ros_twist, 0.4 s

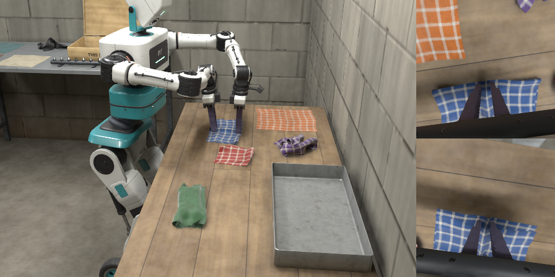R 371 54 15, 14 3 -99, -18 98 0, 22. L 478 70 14, -3 0 -100, 18 -98 0, 23. Base. Camera 914 -1910 876, -25 88 -41, 96 28 0

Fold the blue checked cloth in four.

right_twist: {linear: {x: 0.000, y: 0.000, z: 0.000}, angular: {x: 0.00, y: 0.00, z: 0.00}}
right_gripper: {position: 0.016}
left_twist: {linear: {x: 0.000, y: 0.001, z: 0.000}, angular: {x: 0.00, y: 0.00, z: 0.00}}
left_gripper: {position: 0.017}
cmd_vel: {linear: {x: 0.000, y: 0.000}, angular: {z: 0.000}}
